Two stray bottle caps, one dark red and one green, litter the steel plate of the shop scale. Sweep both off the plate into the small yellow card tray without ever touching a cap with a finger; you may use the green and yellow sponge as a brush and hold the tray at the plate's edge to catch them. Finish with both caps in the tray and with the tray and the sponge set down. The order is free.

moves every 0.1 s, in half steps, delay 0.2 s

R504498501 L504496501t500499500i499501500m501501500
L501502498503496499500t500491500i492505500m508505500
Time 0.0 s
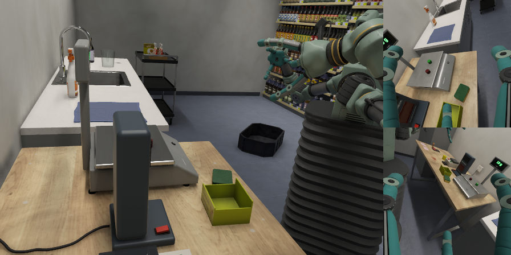C520 R609548626470519407405507532142t500418647i571541647m429541647e668593680 L562529454443538573576489564142t500582647i571459647m429459647e643559419

L498508493509490495500t500488500i490506500m510506500
L495518485516482491500t500489500i490505500m510505500
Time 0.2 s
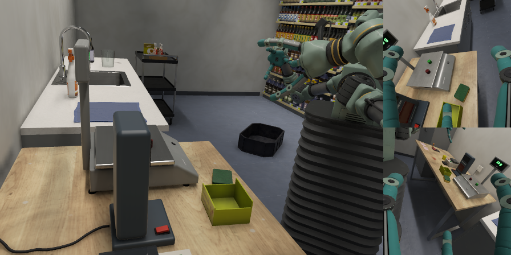C520 R609548627470519407405507532142t500418647i571541647m429541647e668593680 L562530454443538573575488565142t500579647i568461647m432461647e643559419

L494526478524476488500t500492500i490505500m509505500
L492532476527470487500t500494500i490505500m510505500
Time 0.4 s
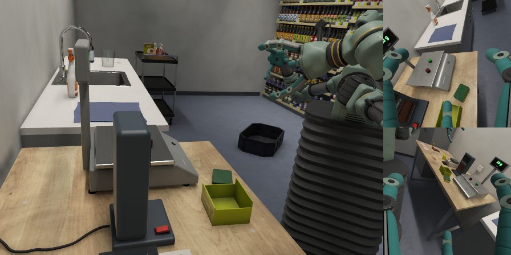C520 R609548627470519407405507532142t500418647i571541647m429541647e668593680 L561531453441536572572484567125t500570647i561465647m439465647e644560419

L491534475529468486500t500495500i491506500m510506500
L490534477527468485500t500495500i491506500m509506500
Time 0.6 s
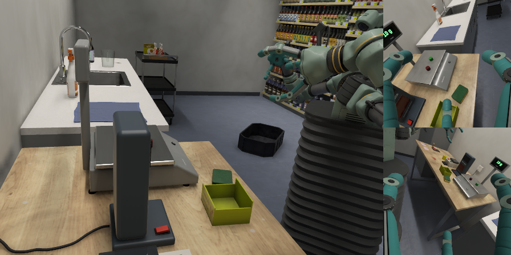C520 R609548627470519407405507532142t500418647i571541647m429541647e668593680 L560535450435532569564474573110t500565647i554469647m446469647e647564420

L490534477530468484500t500493500i490506500m510506500
L490534477528468483500t500492500i490506500m510506500
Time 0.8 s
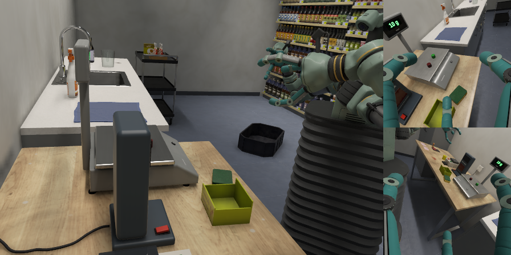C520 R609548626470519407405507532142t500418647i571541647m429541647e668593680 L559537448431530566557467575103t500563647i550471647m450471647e650567420

L490534477527470485500t500492500i490506500m510506500e522538509
L490534477527470485500t500492500i496502500m504502500
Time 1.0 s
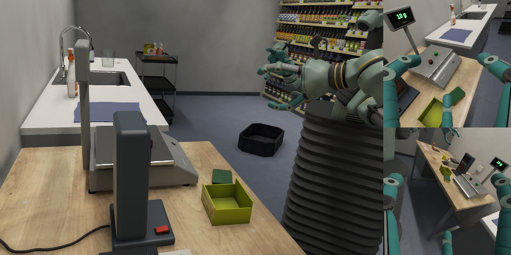C520 R609548627470519407405507532142t500418647i571541647m429541647e668593680 L557540446426528562548457577090t500558647i544475647m456475647e652570421

L491536479529470486500t500492500i496502500m504502500
L491536479527468485500t500492500i496502500m504502500
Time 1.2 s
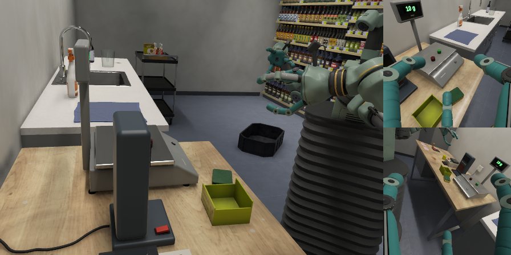C520 R609548627470519407405507532142t500418647i571541647m429541647e668593680 L556543444422526557539449577080t500553647i539478647m461478647e654573421

L493536480527468485500t500498500i498501500m502501500
L491536479527468485500t500493499i489506498m511506498
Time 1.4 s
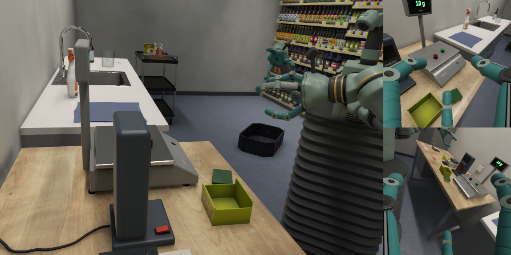C520 R609548627470519407405507532142t500418647i571541647m429541647e668593680 L555547442418525552529441575074t500548647i538478647m462478647e656576422

L491536479530468484500t500496500i499501500m501501500
L490536481530468484500t500495500
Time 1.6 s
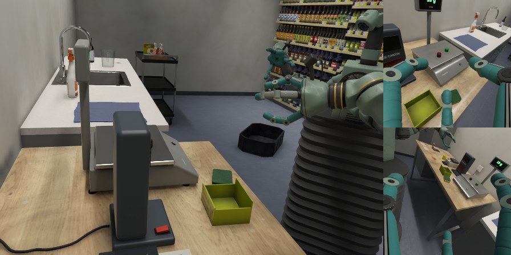C520 R609548627470519407405507532142t500418647i571541647m429541647e668593680 L554550440415525546519434572069t500546647i535480647m465480647e659578423

L492538482527468485500e519518507
L492538482527468485500e514518508
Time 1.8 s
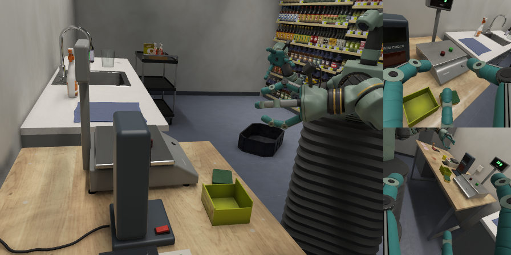C520 R609548627470519407405507532142t500418647i571541647m429541647e668593680 L553554438412526540509426567064t500543647i534481647m466481647e661579424

L494538483527468485500t500499500
L492536482529468486500
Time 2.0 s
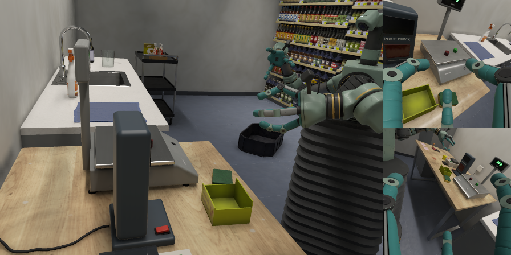C520 R609548627470519407405507532142t500418647i571541647m429541647e668593680 L551558436409527532497420560066t500542647i535480647m465480647e662581424

L493538484529470486500
L491540484530468484500
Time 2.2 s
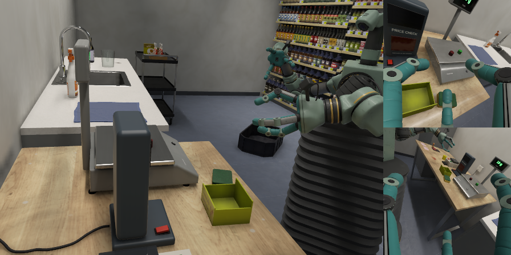C520 R609548627470519407405507532142t500418647i571541647m429541647e668593680 L551561434408528527491416554066t500541647i535480647m465480647e663582425

L493540484528468483500
L493540484528468483500
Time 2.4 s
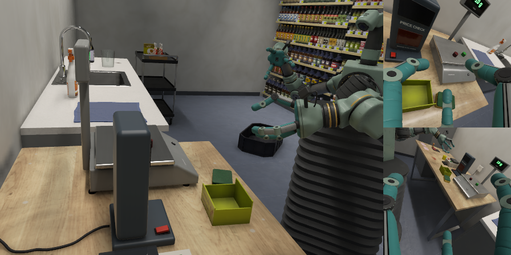C520 R609548627470519407405507532142t500418647i571541647m429541647e668593680 L550564433407530522482412545066t500541647i535480647m465480647e664583425

L493540484527468485500
L492540486529468486500e488510502
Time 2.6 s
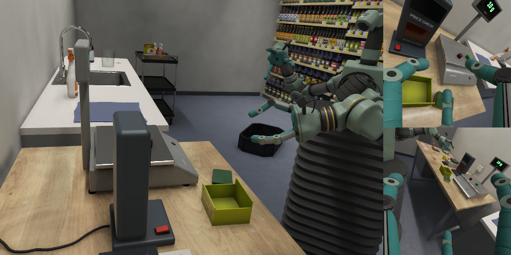C520 R609548627470519407405507532142t500418647i571541647m429541647e668593680 L549569431407534514472410533066t500541647i535480647m465480647e665583425

L492540486529468486500e487512501
L492540486530470484500e483510500
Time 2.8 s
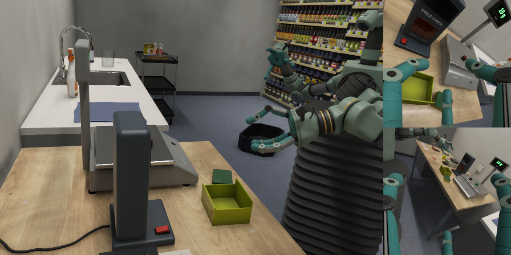C520 R609548627470519407405507532142t500418647i571541647m429541647e668593680 L548573429408537508465409522066t500541647i535480647m465480647e665583426

L492540486528470483500
L492542486528468483500
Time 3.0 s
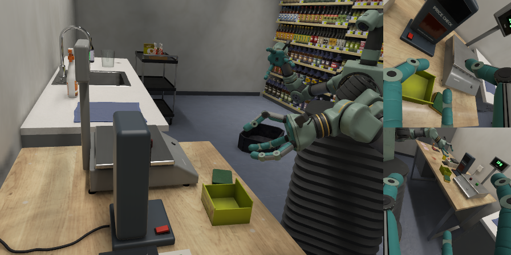C520 R609548627470519407405507532142t500418647i571541647m429541647e668593680 L547576428408540504461409513066t500541647i535480647m465480647e663585426

L494542487527468485500
L494542487527468485500
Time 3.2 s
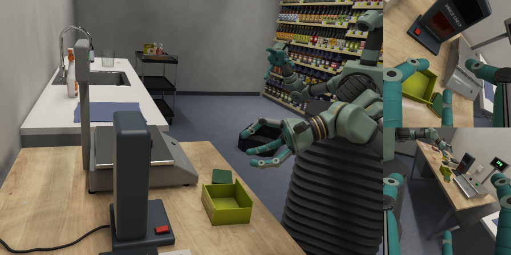C520 R609548627470519407405507532142t500418647i571541647m429541647e668593680 L546580427411545500455411502066t500541647i535480647m465480647e662585425

L494542489527468485500
L494544489528468483500
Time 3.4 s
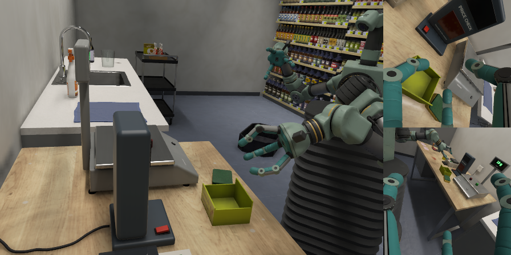C520 R609548627470519407405507532142t500418647i571541647m429541647e668593680 L545585425414550494451414487066t500541647i535480647m465480647e661585425

L495544490530468484500e472504500
L495544490530468484500e470506501
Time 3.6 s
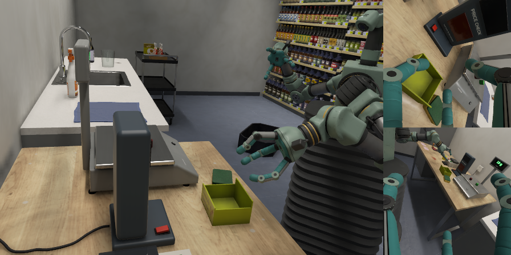C520 R609548627470519407405507532142t500418647i571541647m429541647e668593680 L545588424416553491449417478066t500541647i535480647m465480647e659585425

L495544490529468486500
L494546489527470485500
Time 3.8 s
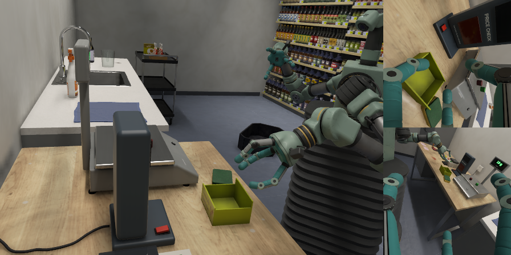C520 R609548627470519407405507532142t500418647i571541647m429541647e668593680 L544594423421559488448423463066t500541647i535480647m465480647e656586425

L495544490527470485500
L495538491525472486500
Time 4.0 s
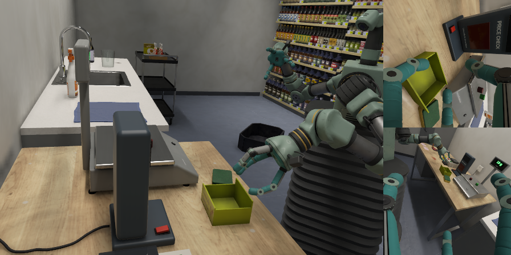C520 R609548627470519407405507532142t500418647i571541647m429541647e668593680 L543598422424564486449429452066t500541647i535480647m465480647e654586425

L498530495520478488500
L500518496512486492500
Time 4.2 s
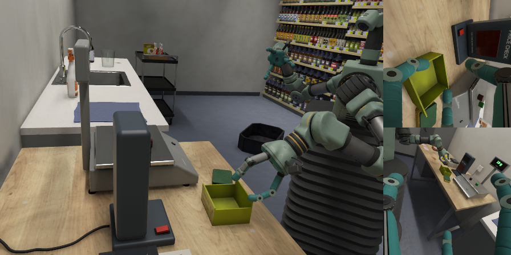C520 R609548627470519407405507532142t500418647i571541647m429541647e668593680 L543602421429568485450435442066t500541647i535480647m465480647e651586425

L503508499506494496500
hold
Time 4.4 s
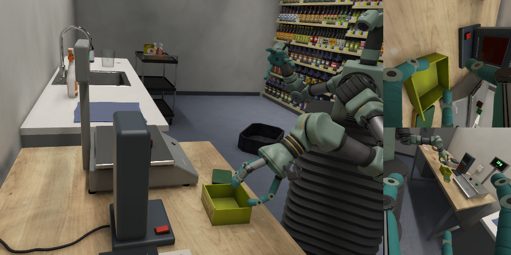C520 R609548627470519407405507532142t500418647i571541647m429541647e668593680 L543604421431571484451438438066t500541647i535480647m465480647e650585425

hold
hold
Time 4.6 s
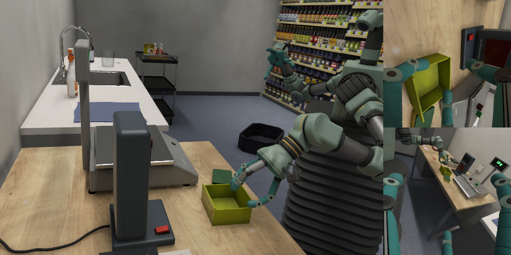C520 R609548627470519407405507532142t500418647i571541647m429541647e668593680 L543604421431571484451439438066t500541647i535480647m465480647e650585425

L502496501
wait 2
L504494501
L504492501
hold
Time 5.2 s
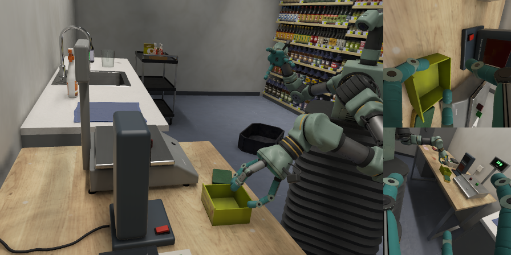C520 R609548627470519407405507532142t500418647i571541647m429541647e668593680 L543604421431571484451439438066t500541647i535480647m465480647e650585425

hold
hold
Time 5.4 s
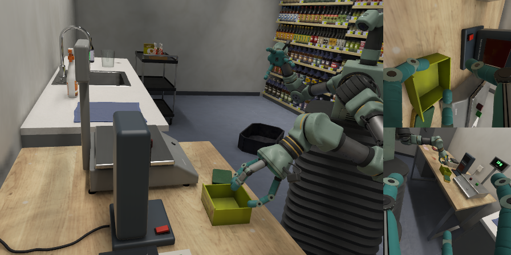C520 R609548627470519407405507532142t500418647i571541647m429541647e668593680 L543604421431571484451439438066t500541647i535480647m465480647e650585425

L498522499t500495500i495503500m505502500
L492546499t500488500i489506500m511506500e496528511
L490562498t500487500i489506500m511506500
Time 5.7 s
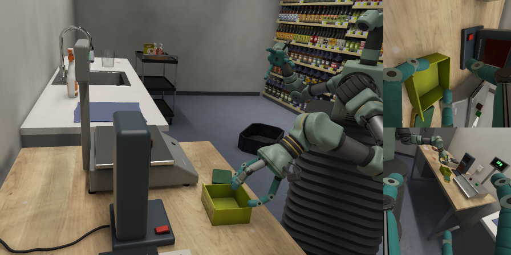C520 R609548627470519407405507532142t500418647i571541647m429541647e668593680 L543604421431571485451439438065t500541647i535480647m465480647e650585425

L492560499t500487500i489506500m511506500
L496550499t500493498i491505497m508505497
